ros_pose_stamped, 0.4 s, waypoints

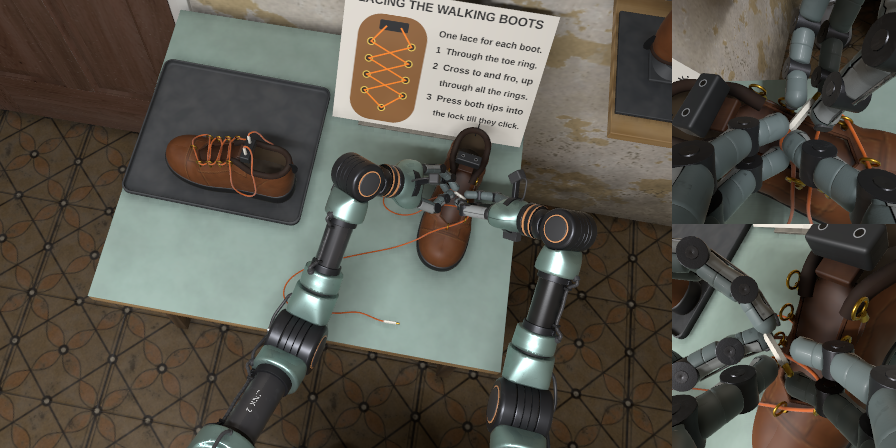R 719 -9 902, 27 71 -65, 61 -65 -45, 5, tips 0 -12 145, 12 12 147, -12 8 146. L 730 32 904, 42 -67 -61, -91 -29 -31, 0, tips 0 7 146, 12 -5 147, -12 -3 148. Base. Camera 131 58 2144, 34 11 -93, 34 -94 1
right_pose: {position: {x: 0.7192, y: -0.0089, z: 0.9015}, orientation: {x: -0.873, y: -0.254, z: -0.252, w: 0.333}}
right_gripper: {position: 0.0052}
right_thumb: {thumb_x: 0.0000, thumb_y: -0.0124, thumb_z: 0.1452}
right_index: {index_x: 0.0115, index_y: 0.0120, index_z: 0.1465}
right_middle: {middle_x: -0.0115, middle_y: 0.0078, middle_z: 0.1457}
left_pose: {position: {x: 0.7303, y: 0.0316, z: 0.9039}, orientation: {x: 0.684, y: -0.582, z: 0.420, w: 0.131}}
left_gripper: {position: 0.0000}
left_thumb: {thumb_x: 0.0000, thumb_y: 0.0075, thumb_z: 0.1464}
left_index: {index_x: 0.0115, index_y: -0.0053, index_z: 0.1474}
left_middle: {middle_x: -0.0115, middle_y: -0.0035, middle_z: 0.1477}
base: {forward: 0.0000, left: 0.0000, turn_left: 0.000}

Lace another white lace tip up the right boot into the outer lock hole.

right_pose: {position: {x: 0.7176, y: -0.0236, z: 0.9027}, orientation: {x: -0.863, y: -0.269, z: -0.262, w: 0.337}}
right_gripper: {position: 0.0073}
right_thumb: {thumb_x: 0.0000, thumb_y: -0.0131, thumb_z: 0.1452}
right_index: {index_x: 0.0115, index_y: 0.0122, index_z: 0.1466}
right_middle: {middle_x: -0.0115, middle_y: 0.0114, middle_z: 0.1464}
left_pose: {position: {x: 0.7292, y: 0.0322, z: 0.9047}, orientation: {x: 0.710, y: -0.564, z: 0.403, w: 0.121}}
left_thumb: {thumb_x: 0.0000, thumb_y: 0.0017, thumb_z: 0.1442}
left_index: {index_x: 0.0115, index_y: -0.0008, index_z: 0.1452}
left_middle: {middle_x: -0.0115, middle_y: 0.0020, middle_z: 0.1454}
base: {forward: 0.0000, left: -0.0002, turn_left: 0.000}
